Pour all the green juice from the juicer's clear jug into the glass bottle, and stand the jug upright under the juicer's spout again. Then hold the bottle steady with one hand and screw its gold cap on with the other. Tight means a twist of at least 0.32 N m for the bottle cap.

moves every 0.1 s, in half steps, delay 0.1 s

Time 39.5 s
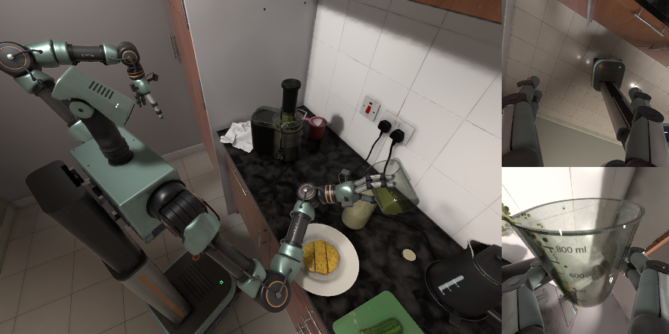C547 R593641356588460476456411490092t500444646i512554647m488554647e503684303 L384643477500600500574500433126t500575645i512426647m488426647e315573439

R497496500497500500500
R498494501496500501500
hold
R497494500497500500500
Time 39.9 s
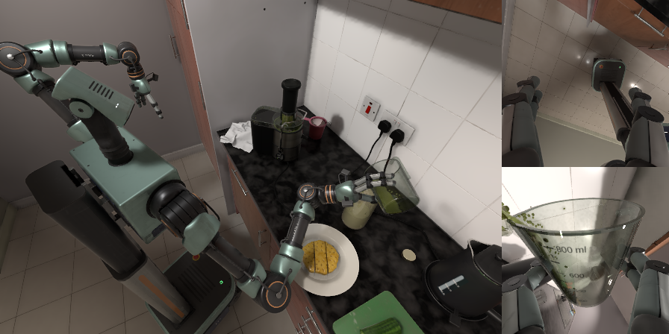C547 R593641357588459477457410492092t500444646i512554647m488554647e503684303 L384643477500600500574500433126t500575645i512426647m488426647e315573439

R497494500496500498500
hold
R497496500497500500500
R497496500497500500500
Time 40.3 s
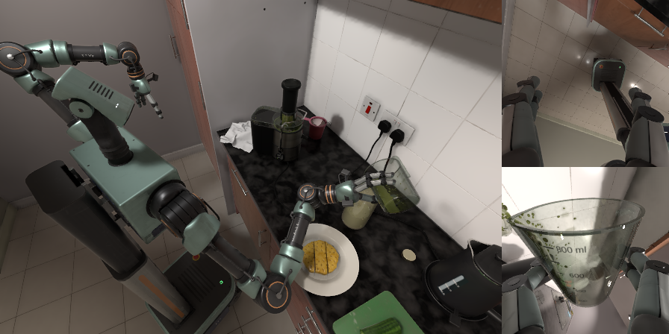C547 R593641357588458478456410494092t500444646i512554647m488554647e503684303 L384643477500600500574500433126t500575645i512426647m488426647e315573439

R497494500497500500500
R497494500497500500500
R497496500496500501500
R498496501
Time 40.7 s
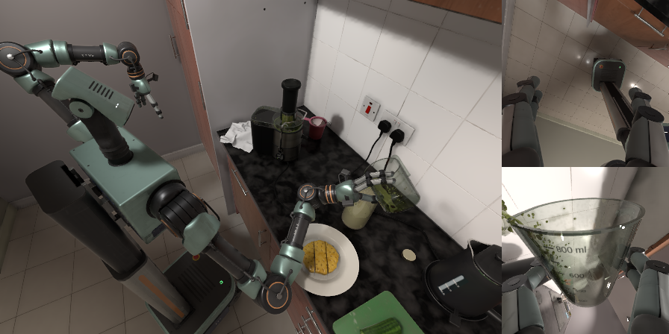C547 R593640357588458479456410497092t500444646i512554647m488554647e504683302 L384643477500600500574500433126t500575645i512426647m488426647e315573439

R497494500497500500500
R496496501496500498500
R496496501
R497496500497500500500
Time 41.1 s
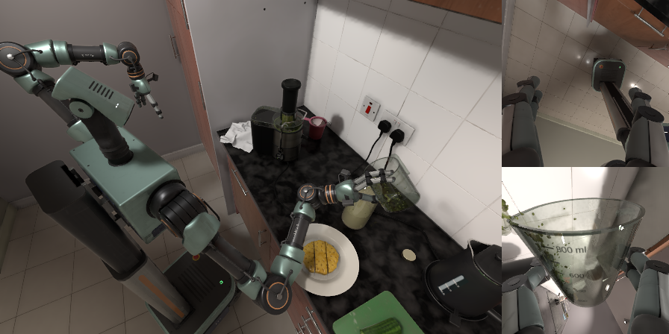C547 R593640358588457480456410499092t500444646i512554647m488554647e504682302 L384643477500600500574500433126t500575645i512426647m488426647e315573439

R497494500497500500500
R498494501496500501500
R498494501494500499500
R497494502494500499500
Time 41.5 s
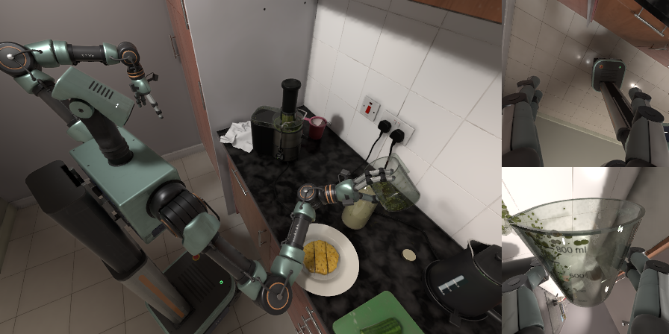C547 R593639358588457481456410501092t500444646i512554647m488554647e504682301 L384643477500600500574500433126t500575645i512426647m488426647e315573439

R497494502494500499500
R497494502493500498500
R497492502492500499500
R497492502490500500500
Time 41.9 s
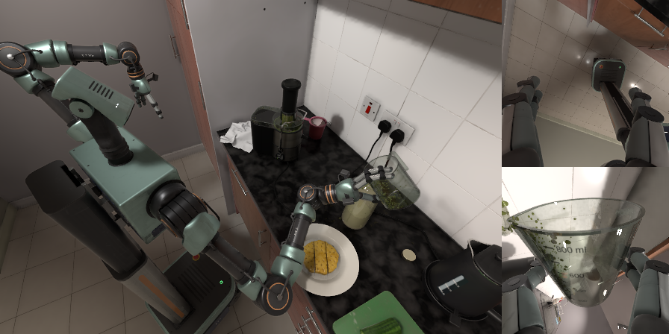C547 R593639359588455483456411506092t500444646i512554647m488554647e504681300 L384643477500600500574500433126t500575645i512426647m488426647e315573439

R497492502490500500500
R498492504489500499500
R497492505489500499500
R497492505489500499500
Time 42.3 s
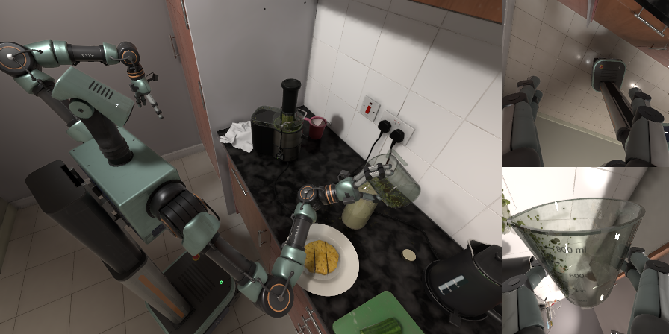C547 R593638360588454487456411513092t500444646i512554647m488554647e504680299 L384643477500600500574500433126t500575645i512426647m488426647e315573439

R497492505489500499500
R497490505489500499500
R497492505489500499500
R497492505489500499500
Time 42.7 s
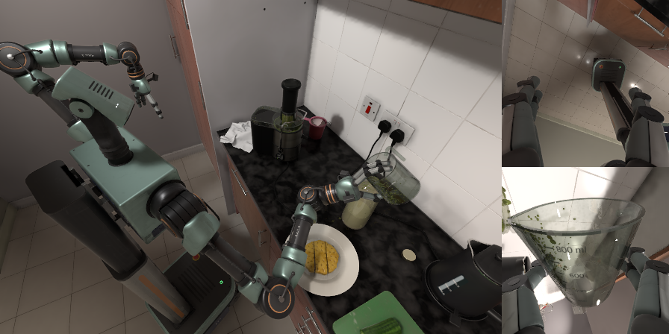C547 R593636362587452491455413521092t500444646i512554647m488554647e505678298 L384643477500600500574500433126t500575645i512426647m488426647e315573439

R498494504492500499500
R497494502494500499500
R497496500
R498498494508500501500
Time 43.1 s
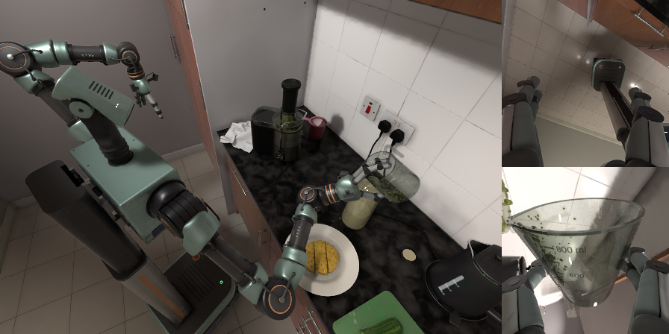C547 R593636363587452493455415525092t500444646i512554647m488554647e505677297 L385643477500600500574500433126t500575645i512426647m488426647e315573439

R499502488520500502500
R499506483530500502500
R498510481534500501500
R497512480538500500500
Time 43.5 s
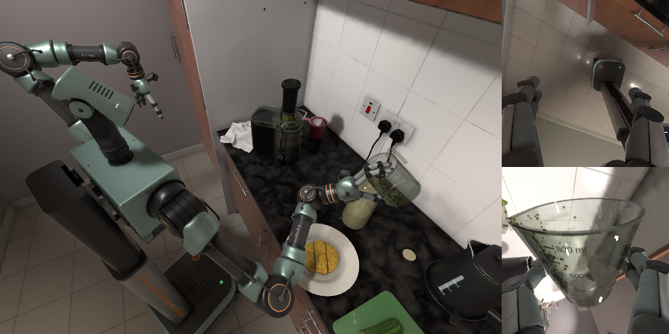C547 R593637360588455486456411511092t500444646i512554647m488554647e505679299 L384643477500600500574500433126t500575645i512426647m488426647e315573439

R498512481536500500500
R499506488521500501500
R498500494508500501500
hold
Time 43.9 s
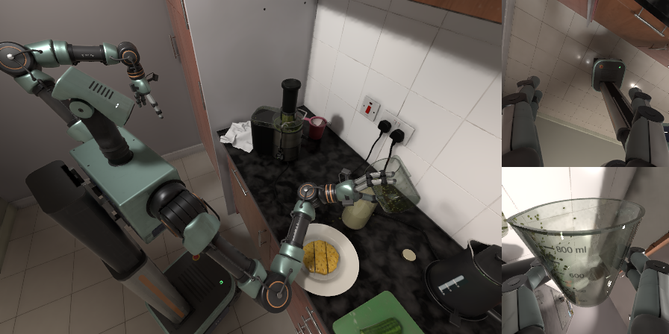C547 R593640357588459477456410493092t500444646i512554647m488554647e504683303 L385643477500600500574500433126t500575645i512426647m488426647e315573439

hold
R497498500
hold
hold
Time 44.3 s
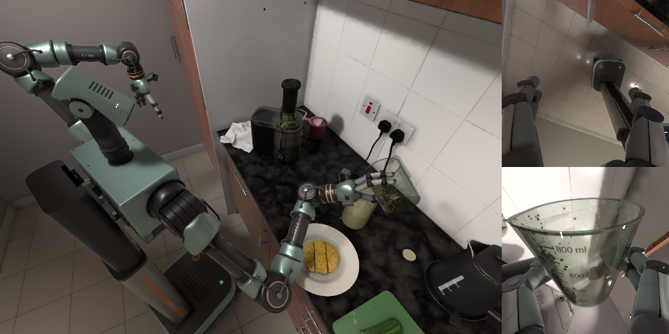C547 R593640357588459477456410493092t500444646i512554647m488554647e504683303 L384643477500600500574500433126t500575645i512426647m488426647e315573439

R498496497502500499500
R496500495510500500500
R493506491520500502500
R484510490527496502500
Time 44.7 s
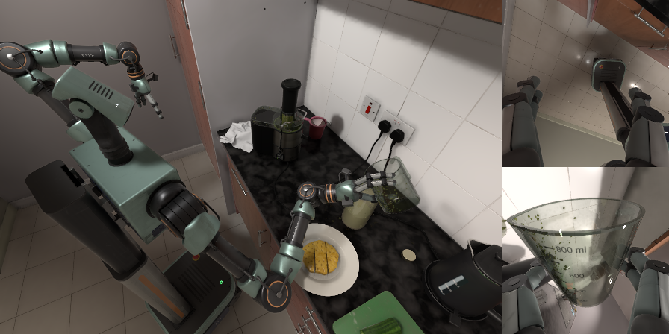C547 R593641356588461474457411486092t500444646i512554647m488554647e504684304 L385643477500600500574500433126t500575645i512426647m488426647e315573439

R474512490532492502500
R458514492531488504500
R443516499528484503500
R424518514525478503500
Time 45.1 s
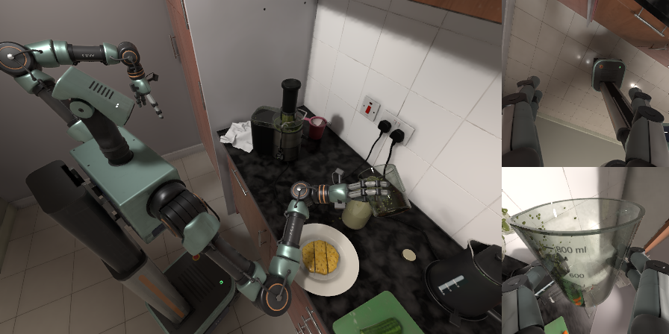C547 R586644355591468474460415466092t500444646i512554647m488554647e503682300 L385643477500600500574500433126t500575645i512426647m488426647e315573439

R418520529521472504500
R421524545519468505500
R427526560517466505500
R446530573515466506500
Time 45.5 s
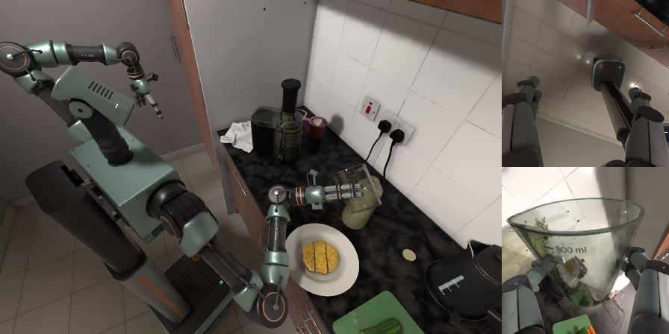C547 R569650364596475492475421444092t500444646i512554647m488554647e497684294 L384643477500600500574500433126t500575645i512426647m488426647e315573439

R461532584516466508500
R475534591517468509500
R484534596519468511500
R494536599518468514500
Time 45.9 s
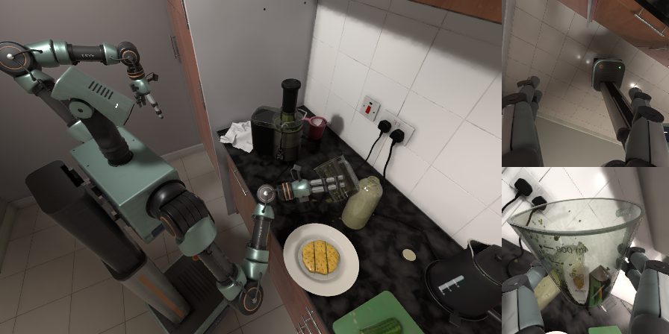C547 R563657381598481509492427432092t500444646i512554647m488554647e484701306 L384643477500600500574500433126t500575645i512426647m488426647e316573439

R501536598518468514500
R507540596518468516500
R511540595519468518500
R515538590518470519500
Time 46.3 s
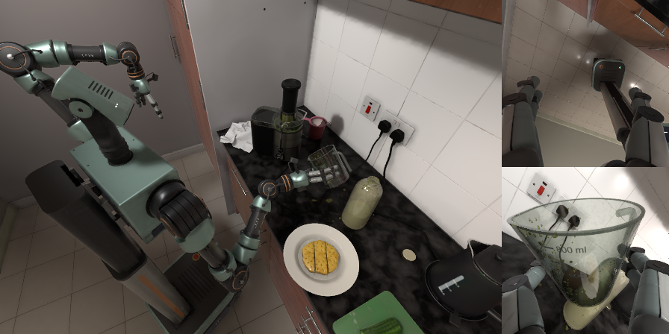C547 R564666402595489528516438423092t500444646i512554647m488554647e473712325 L384643477500600500574500433126t500575645i512426647m488426647e315573439

R517540586516470520500
R517540580514470522500
R520538574514470522500
R519538566513470523500
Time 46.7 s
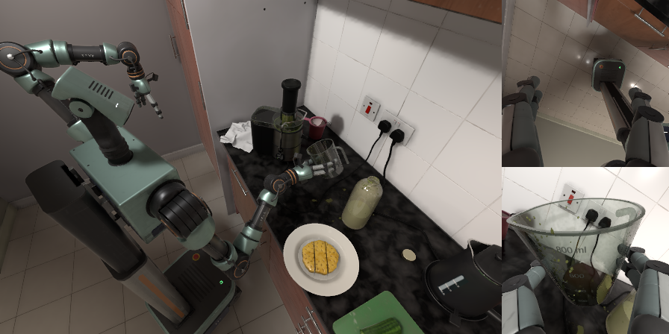C547 R567675420588499547540452422092t500444646i512554647m488554647e473712335 L384643477500600500574500433126t500575645i512426647m488426647e315573439

R517536558511470524500
R516536553511470524500
R517536548510470525500
R516536540507470525500
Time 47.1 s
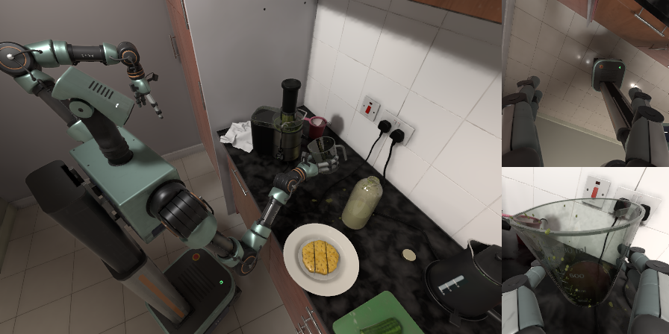C547 R571685435574509567566470431092t500444646i512554647m488554647e482709338 L384643477500600500574500433126t500575645i512426647m488426647e315573439

R516536536506470523500
R513534530504470525500
R512534529504470525500
R510532525503470523500
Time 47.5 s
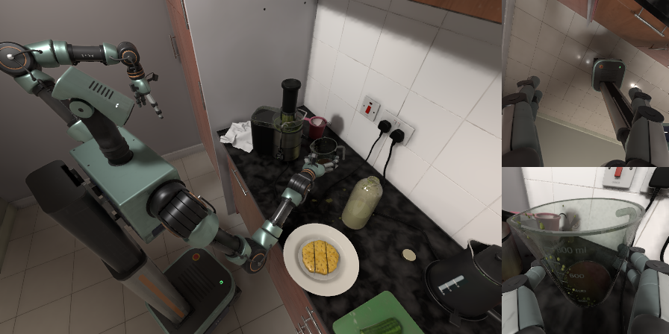C547 R574692441558518580581483444092t500444646i512554647m488554647e488706338 L384643477500600500574500433126t500575645i512426647m488426647e315573439

R507532522500468523500
R502526522500466520500
R499524524500464516500
R493518523499462508500
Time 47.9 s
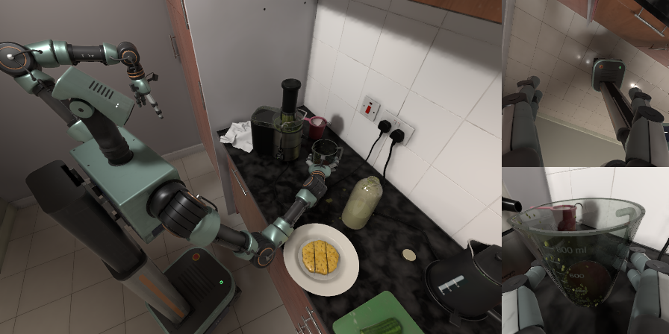C547 R574699447534524591594497466092t500444646i512554647m488554647e496701340 L384643477500600500574500433126t500575645i512426647m488426647e315573439

R487510523501462504500
R482506522500462503500
R480502523500462500500
R483498521500466500500
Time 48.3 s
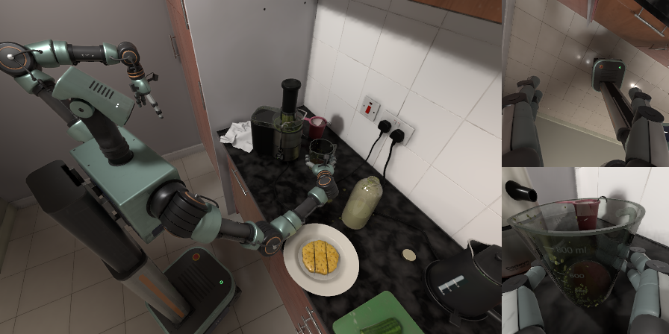C547 R571702452507526596600501493092t500444646i512554647m488554647e502694348 L384643477500600500574500433126t500575645i512426647m488426647e315573439

R485496520500470500500
R487496515499476498500
R488496514500482500500
R490496510500486500500
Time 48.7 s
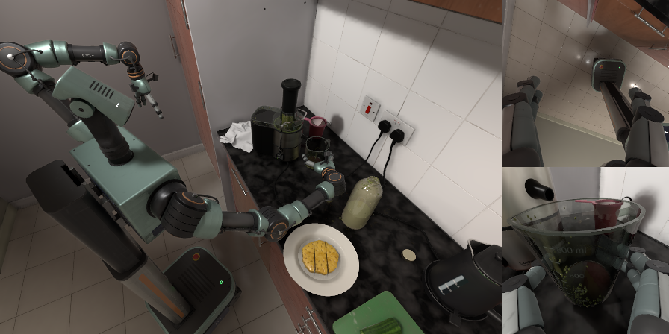C547 R568702457487525596599500513092t500444646i512554647m488554647e508686357 L384643477500600500574500433126t500575645i512426647m488426647e315573439

R491496507500488500500
R492498506499490498500
R494498505499492498500
R495498504500494500500
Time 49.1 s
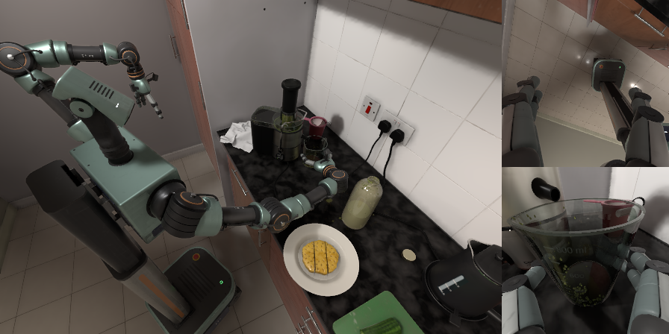C547 R567702459479526594598500522092t500444646i512554647m488554647e510680362 L384643477500600500574500433126t500575645i512426647m488426647e315573439

R494498502
hold
hold
hold
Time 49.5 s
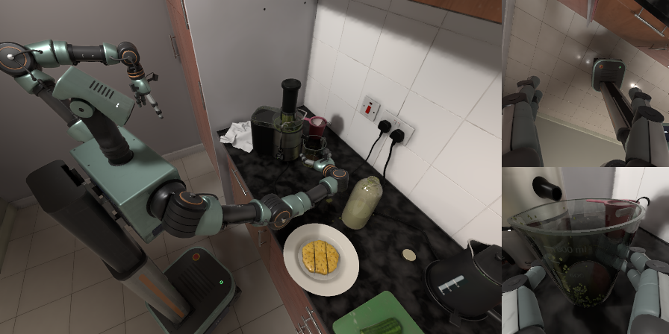C547 R566702460477525594597500524092t500444646i512554647m488554647e511678364 L384643477500600500574500433126t500575645i512426647m488426647e315573439

hold
hold
R500498497
hold
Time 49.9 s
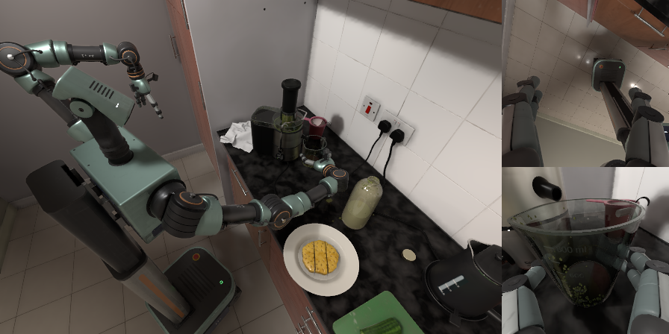C547 R566703459477525594597500524092t500444646i512554647m488554647e511678364 L384643477500600500574500433126t500575645i512426647m488426647e315573439

hold
hold
Rt500517500i500486500m500486500
Rt500501500i500500501m500500501
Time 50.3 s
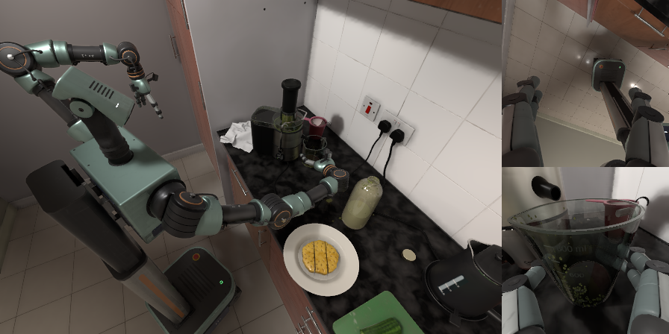C547 R566703459477525594597500524092t500444646i512554647m488554647e511678364 L384643477500600500574500433126t500575645i512426647m488426647e315573439

Rt500499500i500502500m500502500
Rt500498500i500503500m500503500
Rt500497500i500503500m500503500
Rt500494500i500505500m500505500
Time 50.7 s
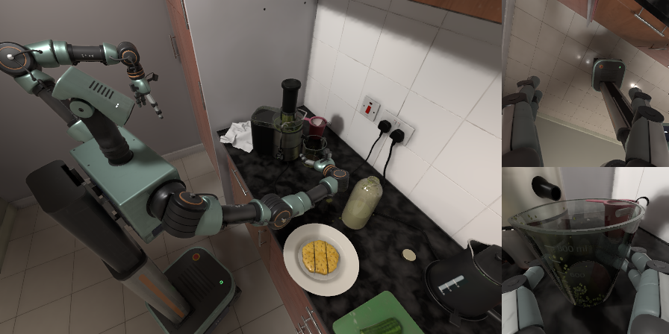C547 R566703459477525594597500524098t500442646i512557647m488556647e511678364 L384643477500600500574500433126t500575645i512426647m488426647e315573439

Rt500496500m500504500
Rt500498500i500502500m500502500
Rt500501500
hold
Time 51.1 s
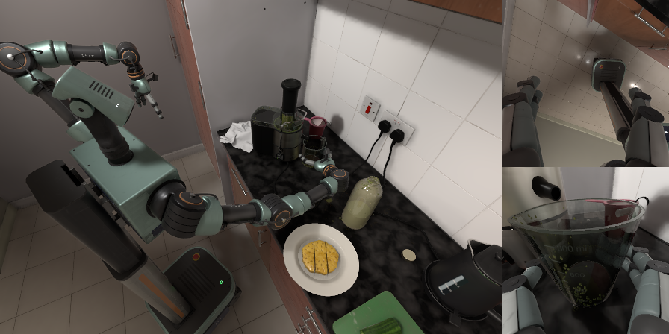C547 R566703459477525594597500524106t500438646i512561647m488560647e511678364 L384643477500600500574500433126t500575645i512426647m488426647e315573439

hold
hold
hold
R498498494
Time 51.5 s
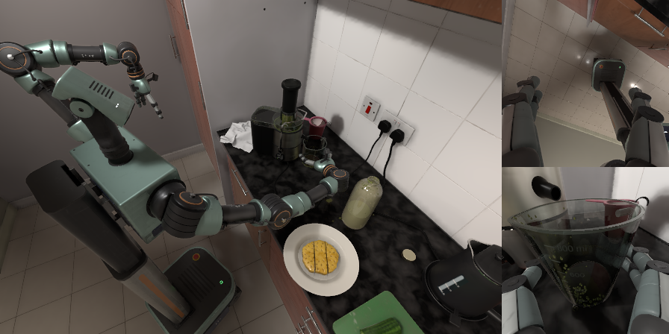C547 R566703459477525594597500524105t500439646i512561647m488560647e511678364 L384643477500600500574500433126t500575645i512426647m488426647e315573439

R500498490497504500500
R502498486496508498500
R501498482495510497500
R500500477492512496500
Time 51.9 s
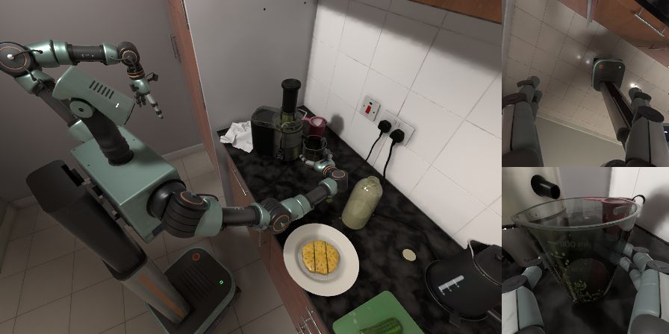C547 R567703457482528594598500519105t500439646i512561647m488560647e510683360 L384643477500600500574500433126t500575645i512426647m488426647e315573439

R498498471490518497500
R496498462489522496500
R492498458488524494500
R491496459488524494500
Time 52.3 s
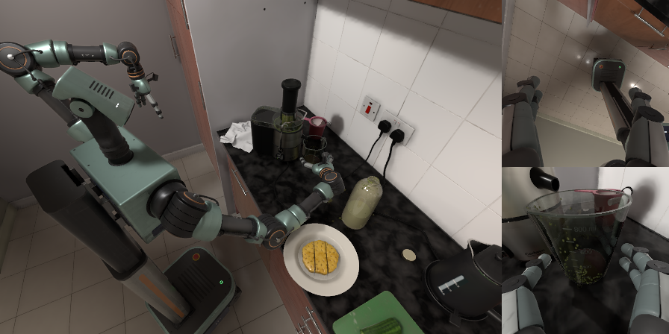C547 R567703451495535593600498507105t500439646i512561647m488560647e506690352 L384643477500600500574500433126t500575645i512426647m488426647e315573439

R488496461488522494500
R487496464489520496500
R489498473493514498500
R495498487496506498500
